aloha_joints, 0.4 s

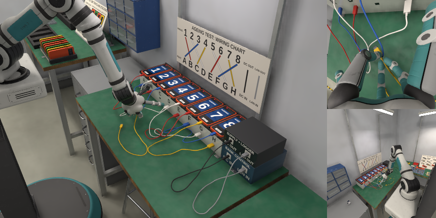R joints 38 47 113 75 40 31, 539 -174 56, 46 43 -78, -56 -53 -63, 10, tips 0 -12 146, 112 -37 129, 8 11 144, -9 11 144, -112 -36 130. Torso joints 737. Base. Camera 35 -1236 861, 43 71 -57, 85 -52 -1
[0.661, 0.814, 1.977, 1.301, 0.704, 0.548, 0.07, 0.000, -0.012, 0.146, 0.112, -0.037, 0.129, 0.008, 0.011, 0.144, -0.009, 0.011, 0.144, -0.112, -0.036, 0.130, 0.737, 0.000, 0.000, 0.000]

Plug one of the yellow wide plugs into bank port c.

[0.664, 0.782, 1.989, 1.275, 0.711, 0.576, 0.21, 0.000, -0.023, 0.147, 0.113, -0.037, 0.129, 0.013, 0.023, 0.145, -0.013, 0.023, 0.145, -0.113, -0.037, 0.129, 0.737, 0.000, 0.000, 0.000]
